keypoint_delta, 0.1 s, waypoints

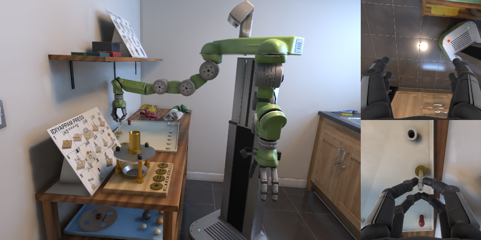R -411 423 1508, 0 100 0, -100 0 7, 6, tips 18 -11 146, 18 11 146, -18 6 145, -18 -5 145. L 310 428 715, 0 100 0, 3 0 100, 126, tips 18 74 147, 18 -74 146, -18 -74 147, -18 74 147. Base. Camera 1378, 1 26 97, 100 -4 0

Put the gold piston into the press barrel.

R520471471493500499505500498t500512495i500482492m500484491r500517491 L500500500502500495500501504t500500500i500499500m500500500r500500500 B500500500
